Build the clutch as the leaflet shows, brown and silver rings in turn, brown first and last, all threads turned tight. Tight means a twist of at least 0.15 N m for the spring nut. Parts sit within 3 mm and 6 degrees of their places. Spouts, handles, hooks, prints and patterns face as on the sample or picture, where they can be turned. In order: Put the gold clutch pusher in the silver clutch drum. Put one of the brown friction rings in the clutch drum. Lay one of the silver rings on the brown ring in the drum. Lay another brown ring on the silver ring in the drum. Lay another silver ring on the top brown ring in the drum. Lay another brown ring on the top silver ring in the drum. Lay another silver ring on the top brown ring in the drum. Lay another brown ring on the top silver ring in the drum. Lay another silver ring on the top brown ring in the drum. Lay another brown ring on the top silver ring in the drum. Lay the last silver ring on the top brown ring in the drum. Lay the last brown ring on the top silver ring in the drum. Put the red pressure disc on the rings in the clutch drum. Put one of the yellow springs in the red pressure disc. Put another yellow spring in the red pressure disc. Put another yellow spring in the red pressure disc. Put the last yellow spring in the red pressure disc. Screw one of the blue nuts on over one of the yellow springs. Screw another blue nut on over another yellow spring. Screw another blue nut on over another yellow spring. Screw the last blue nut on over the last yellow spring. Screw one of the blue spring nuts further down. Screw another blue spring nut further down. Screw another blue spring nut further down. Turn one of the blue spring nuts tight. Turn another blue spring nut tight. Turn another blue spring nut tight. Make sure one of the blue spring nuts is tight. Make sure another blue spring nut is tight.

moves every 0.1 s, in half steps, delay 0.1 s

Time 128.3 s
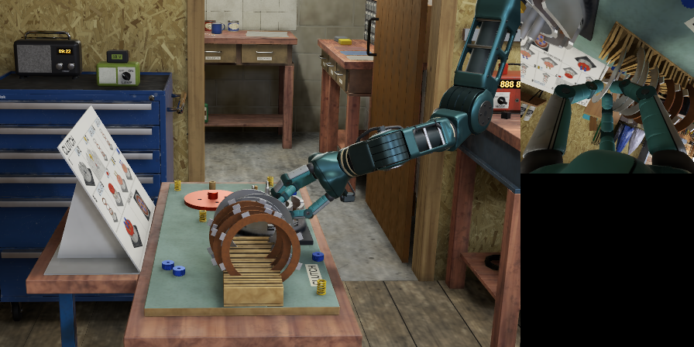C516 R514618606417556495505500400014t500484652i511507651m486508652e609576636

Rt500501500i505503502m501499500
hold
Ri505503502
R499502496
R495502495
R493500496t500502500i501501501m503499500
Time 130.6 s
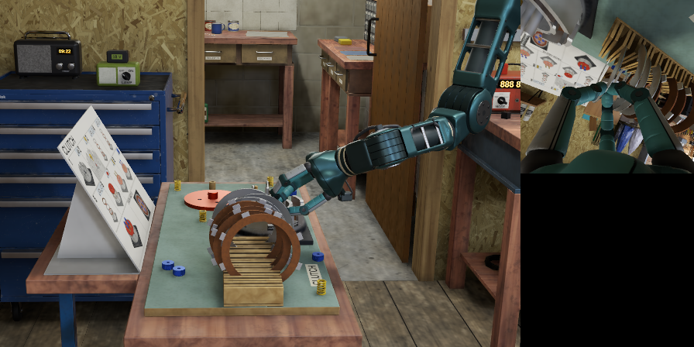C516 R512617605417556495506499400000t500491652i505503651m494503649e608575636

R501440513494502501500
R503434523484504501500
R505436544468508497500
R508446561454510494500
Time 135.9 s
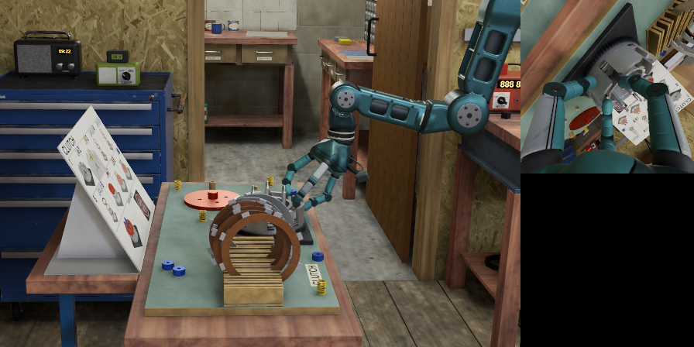C516 R525629652438573472434432470040t500472653i524514653m475514652e615581661

R500502500
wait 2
R500500500
hold
R502494500498500502500
R504484499497502505500
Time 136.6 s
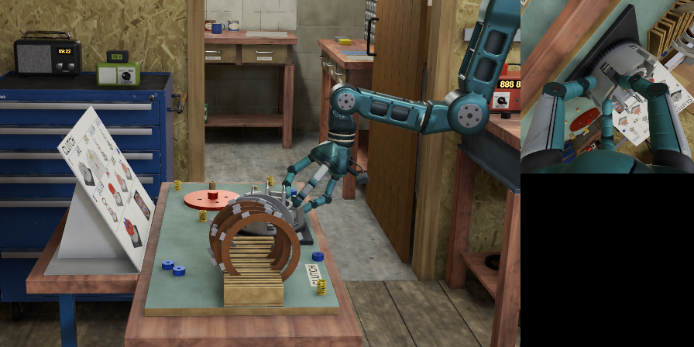C516 R525630652438573472434432470040t500472653i524514653m475514652e616581661

R512470490490506510500
R521458478483514511500t500504499i497498499m502499500
R528450455474526509500t500506499i495497499m507496500
R529446428466538505500m510494500
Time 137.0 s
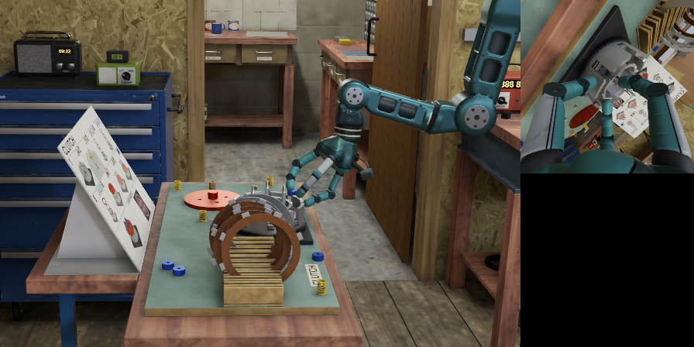C516 R528624650432567470436426478039t500472653i524514653m475514652e621582661

R522454405459548500500t500505500i496498500
R513462388456552495500t500504500i496498500m504497500
R505470380453554490500t500504500m502499500
R499476379453554488500t500504500i496498500
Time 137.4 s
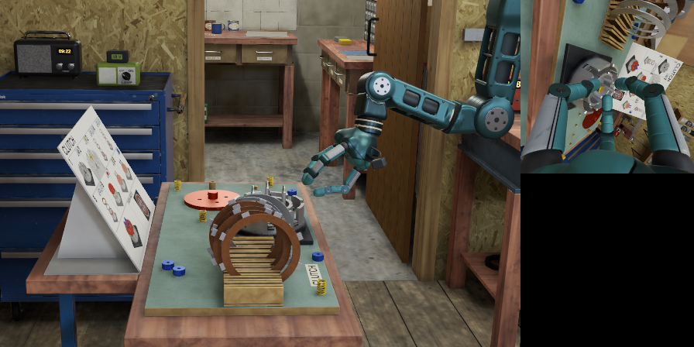C516 R532614632423560477436425519024t500479652i519511652m484509652e628583660

R494478380453552488500t500503499i496498498m505497498
R494478380453552488500t500512495i484491492m517490491
R493478378452552486500t500501499i498499499m502499499
R491478378452552486500t500508497i490494495m509495495
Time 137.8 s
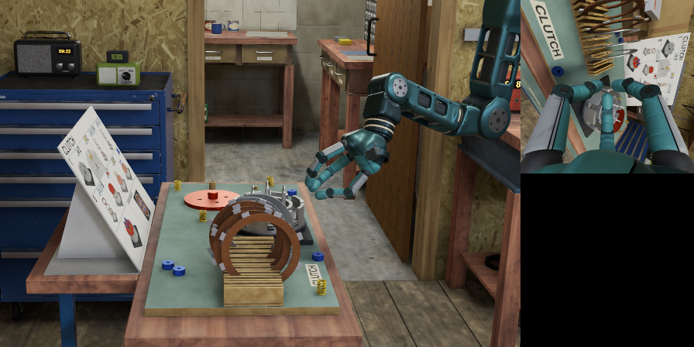C516 R532609607421560488447444563011t500485651i513507650m490506650e624582655

R485482376450552485500t500494503i506504504m491505504
R481488377450552483500
R473498386452548484500t500494503
R468506401460542487500
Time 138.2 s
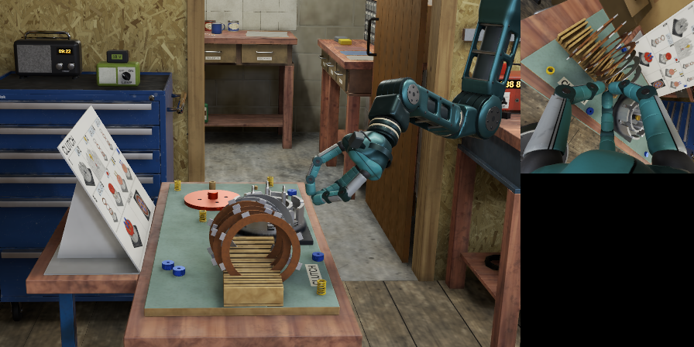C516 R529606582425566495473476593010t500485651i511507651m489506651e615579644

R470510430471530492500
R476510458480518496500
R485506483
hold
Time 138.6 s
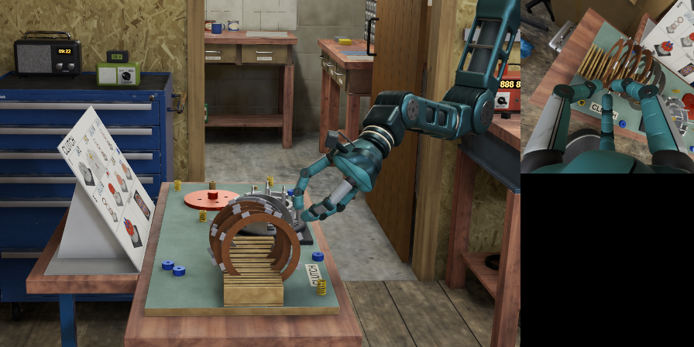C516 R524608567430571497494499600017t500483653i514508652m486508652e609575634

hold
hold
R496502501
R493506503
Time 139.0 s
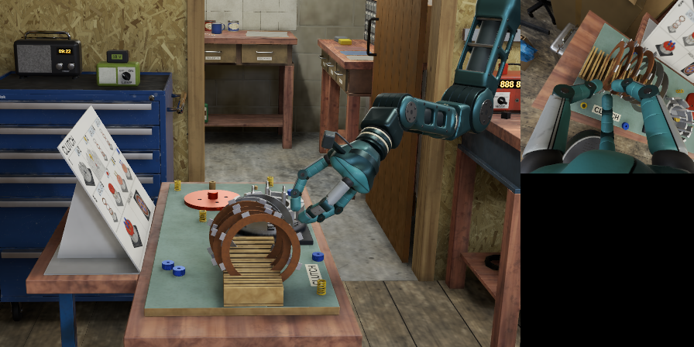C516 R523608566429571496495500600017t500483653i514508652m486508652e608574633

R489508502
R485512503
R481516502
R481520502
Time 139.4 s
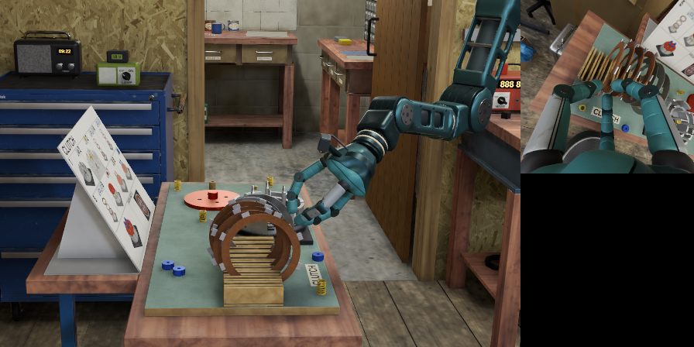C516 R521610566429571496495500600017t500483653i514508652m486508652e607574633

R482518500
R484516501t500503500i498499500m501499500
R488512499t500505500i496498500m503498500
R492508498t500505500
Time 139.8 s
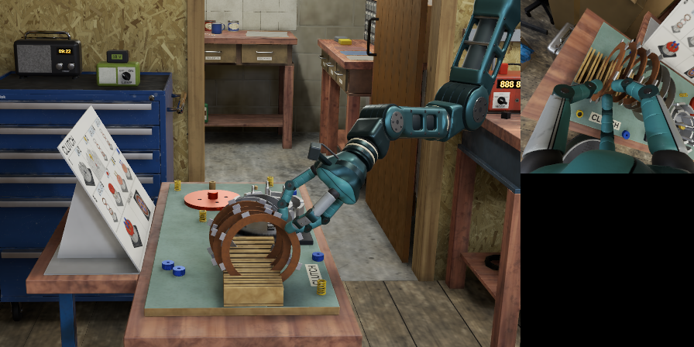C516 R518613567429571496495500600016t500483653i514508652m486508652e605573632

Rt500505500i496498500m504498500
Rt500505500i496498500m504498500
Rt500503500i496498500
Rt500500499i495497499m502499500
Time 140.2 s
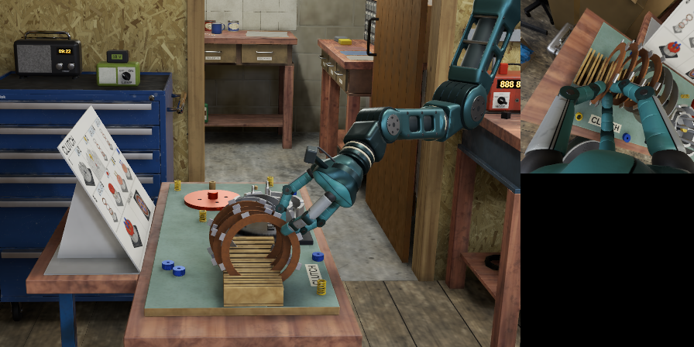C516 R517614566429571496495500600007t500489653i511506653m489506652e604572632

Ri494497499m499500500
Rt500500499i494497499
Rt500514493i485492490m515492491
Rt500526485i473484477m528484478
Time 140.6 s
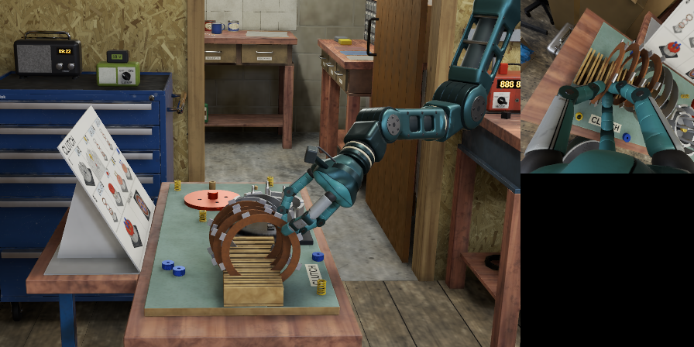C516 R517614566429571496495500600005t500487653i507504653m490506653e604572632

Rt500534477i465480464m536479467
R500494502i466481465m533481468
R500484502i468481467m530482471
R500470502
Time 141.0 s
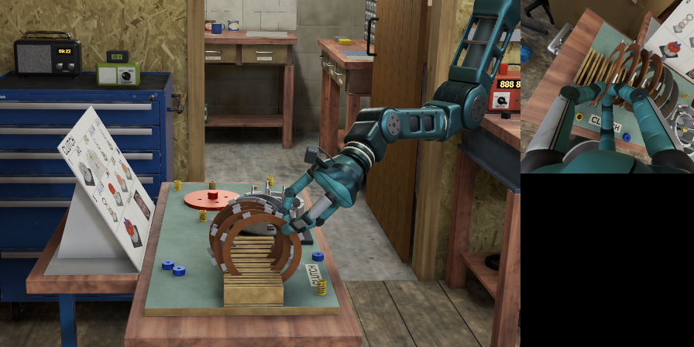C516 R517614566429571496494500600000t500490652i504502651m496502649e604572632

R500456500
R505438497500500502500
R511422494500498502500t500532477
R520408490502494502500m530483471
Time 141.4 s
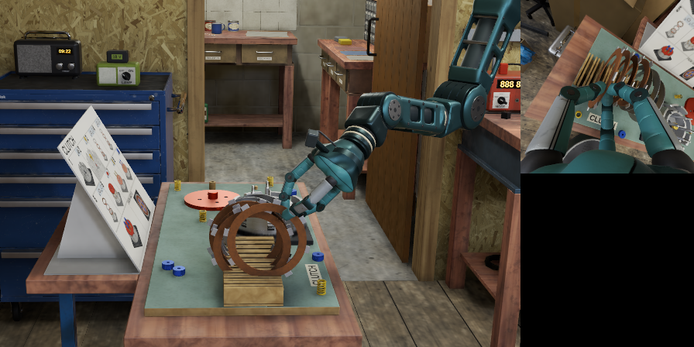C516 R517606566429570496494500600000t500490652i504502651m496502649e604572632

R529400490505490503500
R537398500511486506500
R540404513519484508500
R535426536530482510500
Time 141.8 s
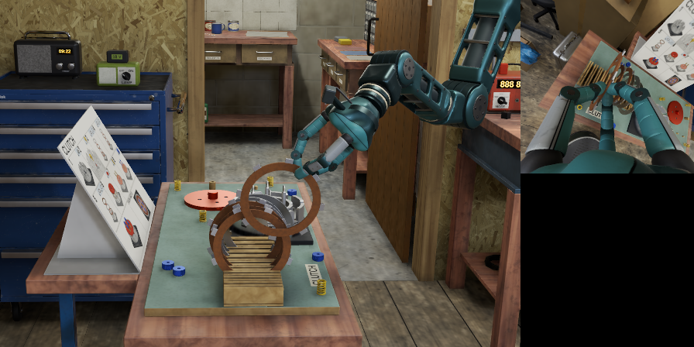C516 R522586565428569493487496599000t500490652i505503651m496502649e604572630

R528454559543482511500
R517490583550482513500
R506518597555484512500
R496540607557486512500
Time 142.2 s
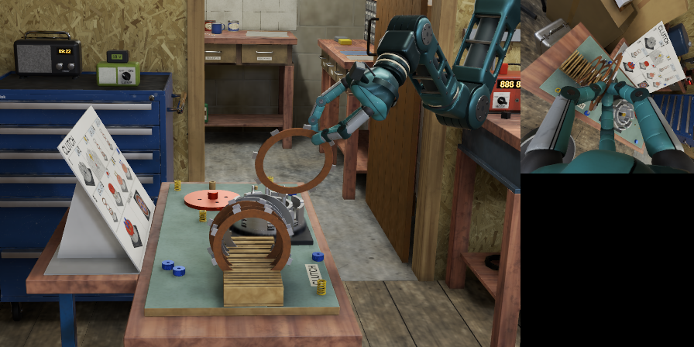C516 R529575576423563501476469592000t500490652i505503651m496502649e606572630

R492548609557486512500i467481466
R491554611555486510500
R492556609554488507500
R490558606552490507500
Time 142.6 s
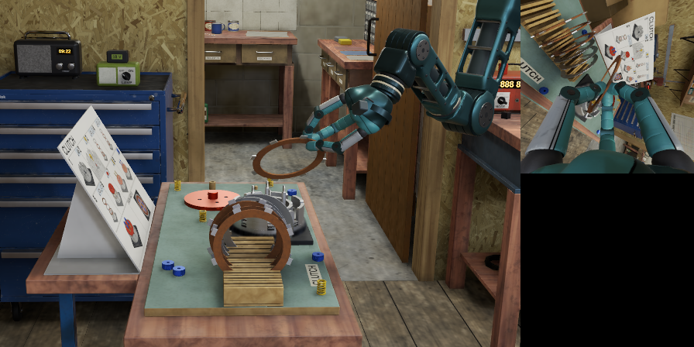C516 R527584599417553516471434570000t500490652i505503651m496502649e611577640

R490560606552490507500
R490562604550488506500
R491562602548488504500
R493560591542490503500
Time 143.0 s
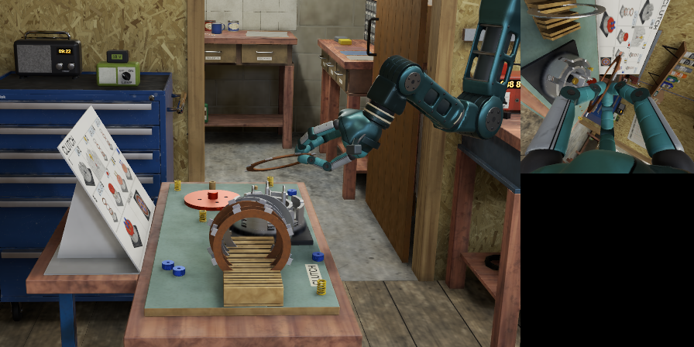C516 R525596621413542526470413539000t500490652i505503651m496502649e619581650

R495554574534492503500
R497542553524494503500
R497528532516496501500
R499512512
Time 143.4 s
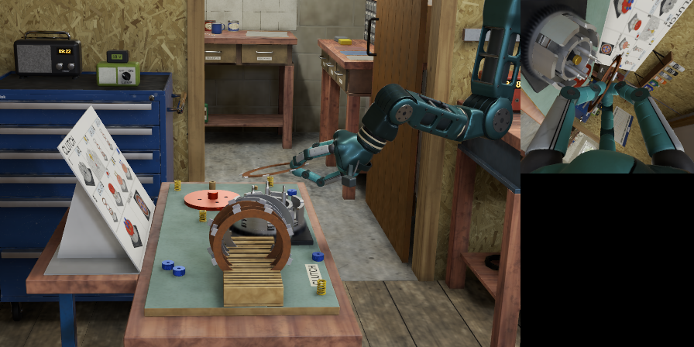C516 R524607637410533530470406514000t500490652i505503651m496502649e626583656

R499504504
hold
hold
R500500500498496500500
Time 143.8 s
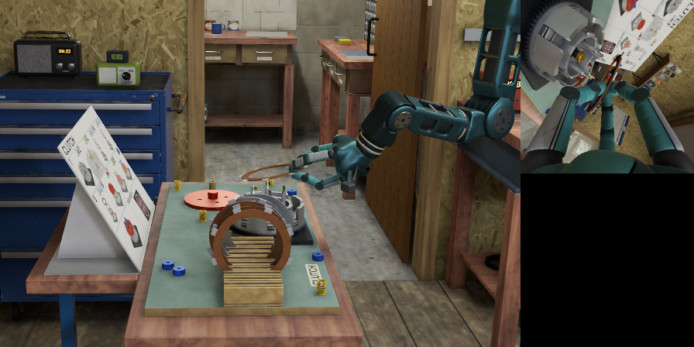C516 R523609639410532530470405511000t500490652i505503651m496502649e627583657

R500502502498490500500
R499504504496478501500
R497508504492470500500
R497512504492468500500
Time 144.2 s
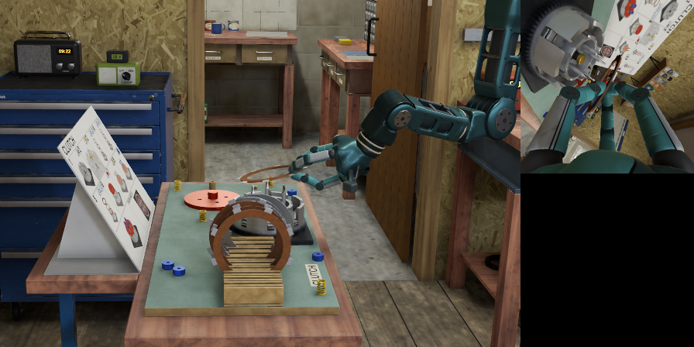C516 R523610639408532522469405510000t500490652i505503651m496502649e629583658

R498518502492470500500
R500528502494480501500
R500536500498488502500
R502538500
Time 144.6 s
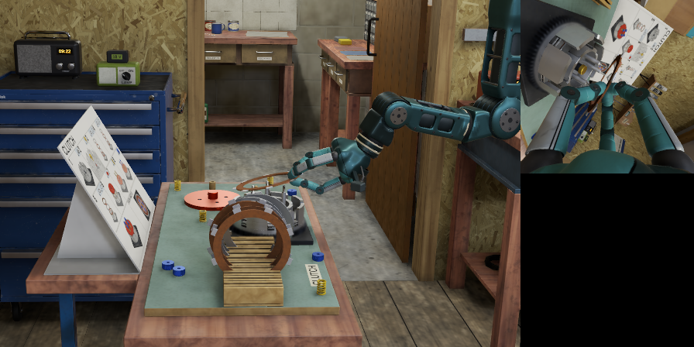C516 R523613639406533502467406509000t500490652i505503651m496502649e633583661

R502534500500498500500
R500526500
R498518500
R498510500
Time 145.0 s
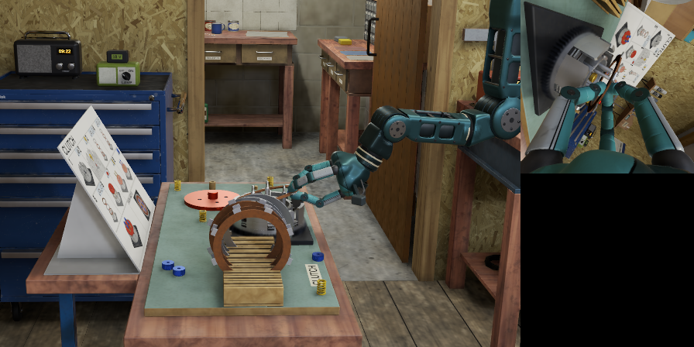C516 R523621639405533499467406508000t500490652i505503651m496502649e634583661

R500506500
hold
Rt500525484i473485476m524486479
R498496502t500509496i490494494m509495495
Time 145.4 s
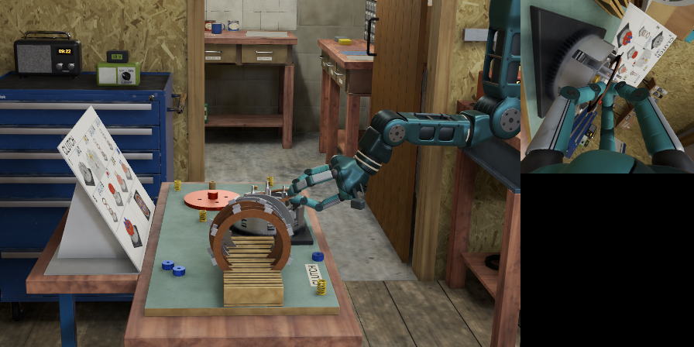C516 R523622639405533500467406508000t500490652i505503651m496502649e634583661

R498492502500502498500t500499500i501500500m500500501
R500490500500506492500t500499500m499500500
R503492496499510484500t500501499i499499499m501500499
R506494493499514477500t500502499i499499499m501500499
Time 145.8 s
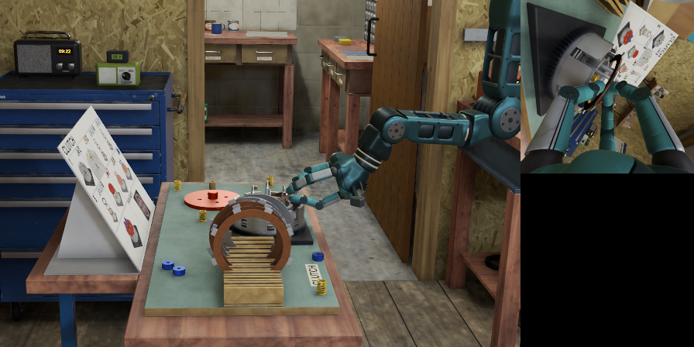C516 R523621639406535501465407509002t500487653i508504652m494503650e633583661

R510496490499518475500t500500499i500500499m499500499
R517500489499518473500t500493498i507504499m493504500
R519504490498518473500t500498499i503502500m497502501
R512506492498518473500t500493499i507504500m492504502
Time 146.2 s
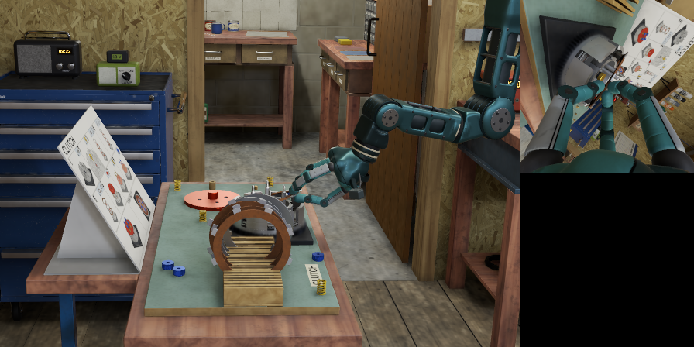C516 R525621638414550511451414514006t500485653i509505652m493504650e627583658

R505510495500518471500t500497500i505503501m494503502
R498514498499518473500t500492500i509505500m490506501
R494520499499516475500t500498501i504502501m495503501
R491522502500512482500t500494501i507504501m492504501
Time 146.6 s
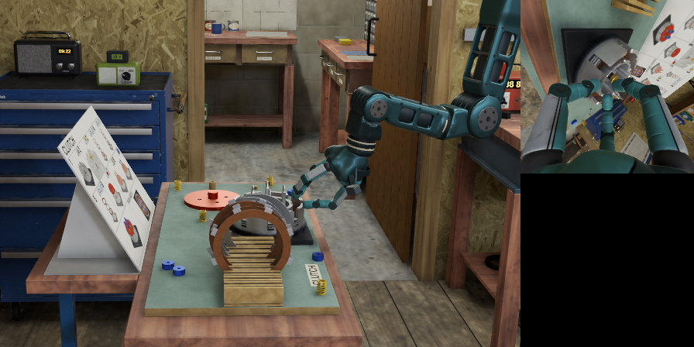C516 R527623637428566521438425522022t500479652i516509652m485509652e618581654

R493522503499508487500t500495500i506503500m494504500
R498520502499506494500t500495500m494503500
R500518500
R500514500
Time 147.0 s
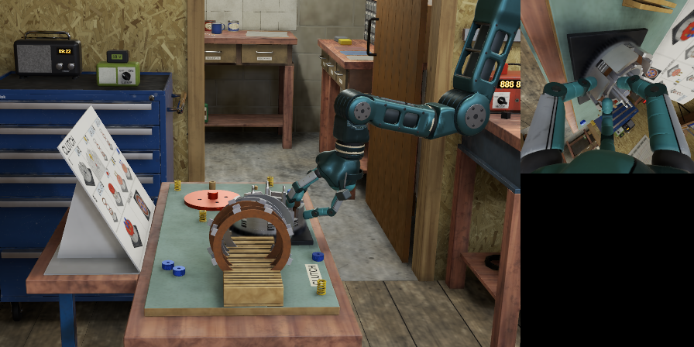C516 R526628637436573525433431527037t500473652i523513652m477513652e612580652

R500510500
hold
hold
hold
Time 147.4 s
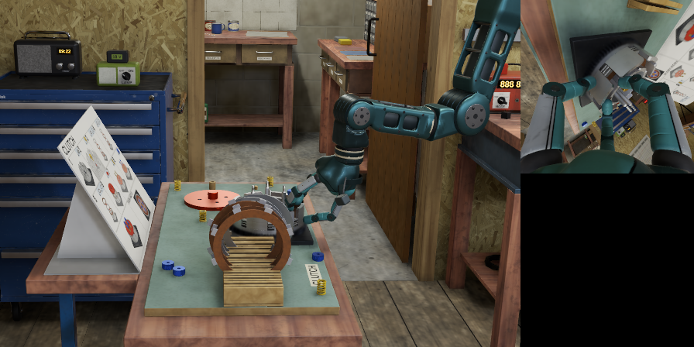C516 R526630637436573526433431528039t500472653i524514652m476514652e612580652

R502492500502498502500
R505484497503498505500
R510470490512490511500
R517456479521482515500t500503500i498499500m502499500
R522450466536466514500t500509500i493496500m507496500
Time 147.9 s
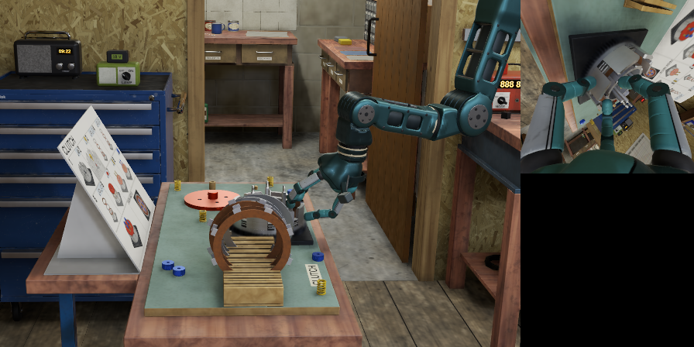C516 R526627636433569526434428523039t500472653i524514652m476514652e614580652

R522454455547454512500t500507500i495497500m505497500
R517464448554446505500t500509497i489494496m511494496
R511474447557442500500t500502500i499499500m501499500
R507478446560440496500t500503501i497498501m503498501
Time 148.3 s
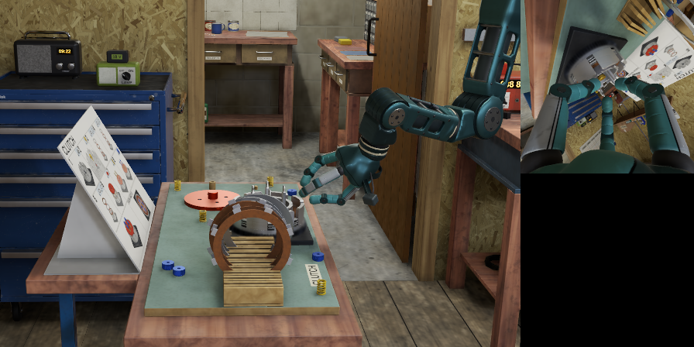C516 R530617628420556523440423481025t500480652i518510652m481511652e619581650

R505482446560440496500t500501501
R504482444560440494500i498499501m502499501
R502484443562442495500t500513494i485492492m515492492
R497488444562444495500t500501500i499499500m501499500
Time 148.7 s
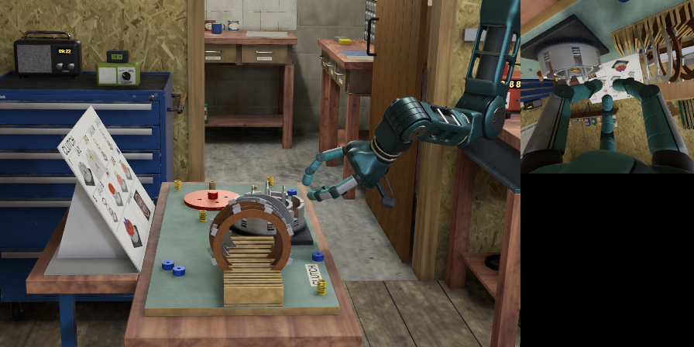C516 R531613616415552510458444428019t500483652i516509653m484509653e619580645

R491492447559446494500t500498501
R480500451555452493500
R472508457546458495500
R474512470533470497500
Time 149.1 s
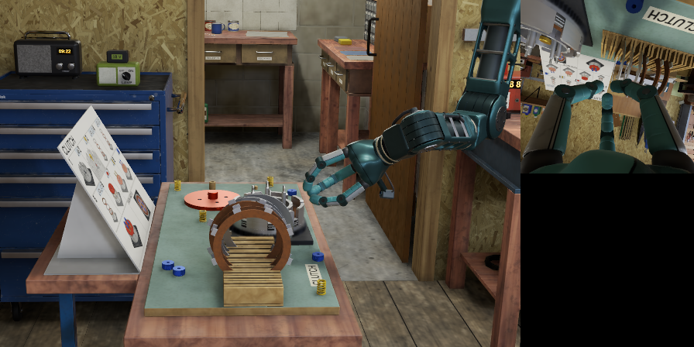C516 R530611605416554499490483402015t500484652i513508652m486508652e617579640

R479510483519482498500
R487506493508492500500
hold
hold
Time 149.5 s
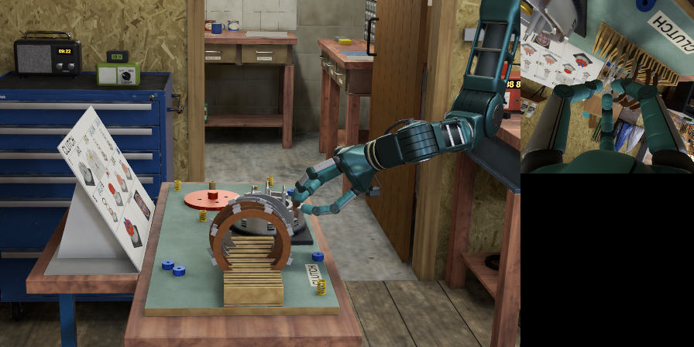C516 R525613600417556496505500400016t500483652i514508653m486508653e615577637

hold
R498502500
R494504499
R490506498
R486508497
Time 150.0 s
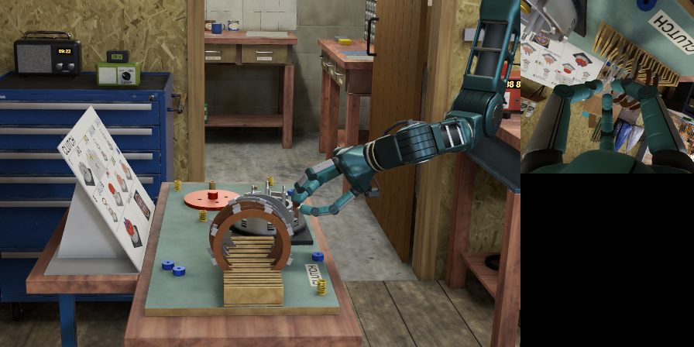C516 R524614600417555495505500400016t500483652i514508653m486508653e615577636

R480512496
R478514497
R478514497
R480512498t500502500i497498500m503499500
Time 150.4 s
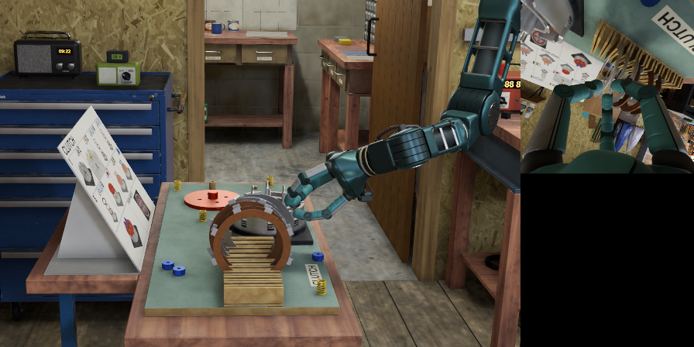C516 R521616599417555496505500400016t500483652i514508653m486508653e612576634

R486508499t500505500i495497500m504497500
R492506500
Rt500505500i495497500m505497500
Rt500505500i495497500m505497500
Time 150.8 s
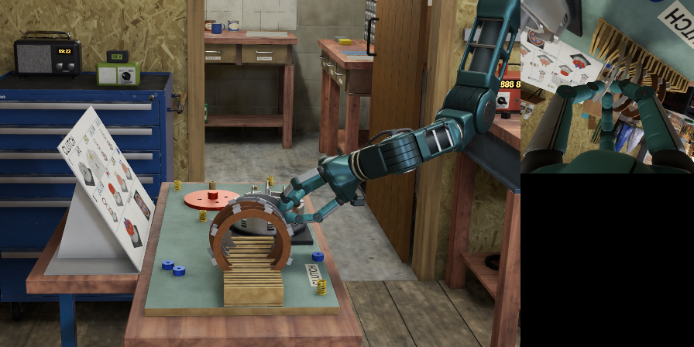C516 R518618599417555496505500400009t500487652i510506653m489507653e610575633

Rt500505500i495497500m505497500
Rt500499499i499500499m505497499
Rt500512493i485491489m515491490
Rt500524484i471483475m528484476
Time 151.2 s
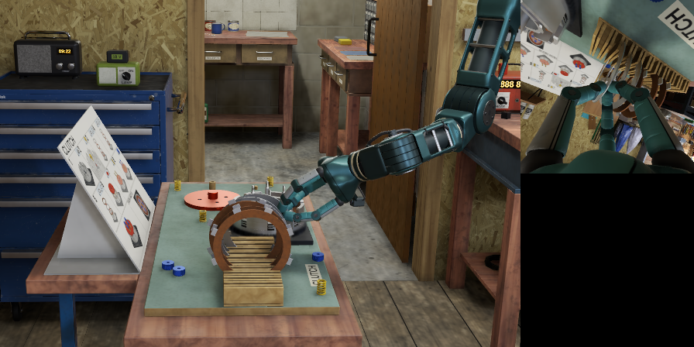C516 R518618599417555495505500400003t500489653i508505654m492505654e610575633

Rt500532477i464479463m535480463
Rt500530479i465480465m534480465
R500498500t500530478i468481468m532482467
R500492500
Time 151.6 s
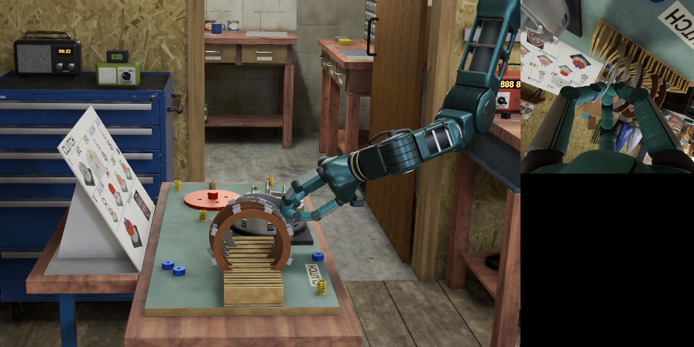C516 R518618599417555495505500400000t500490652i504502650m496502651e610575633

R500484500
R500470502t500530479
R499456504
R499442512494502501500
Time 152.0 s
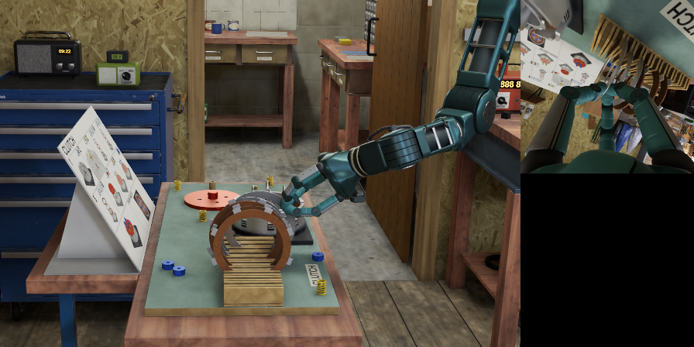C516 R518615599417556495505500400000t500491652i504502650m496502651e610575633

R501434525484504499500
R500436547470506496500i468481468
R501446566456508495500
R501462582444512494500
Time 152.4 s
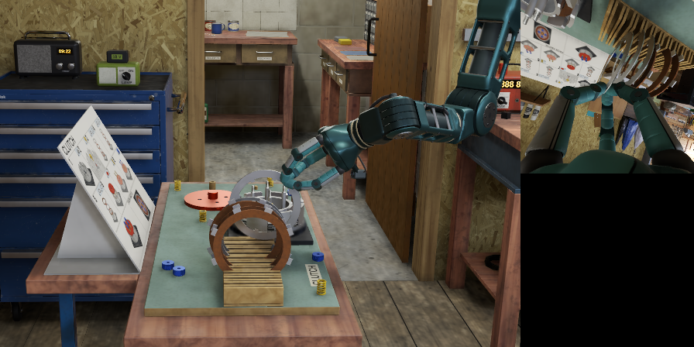C516 R518603604418556491503488401000t500490652i504502650m496503651e612577638

R502480588438514495500
R504494589436514495500i467481467
R507504585436514495500
R509510582436514495500
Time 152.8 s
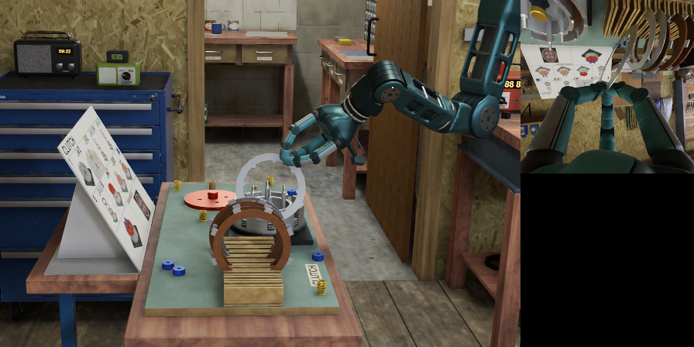C516 R518598621419553475493449415000t500491652i504502651m495503651e617581651

R510516580436516495500
R510522580434516494500
R513528576436516495500
R512532568440516496500
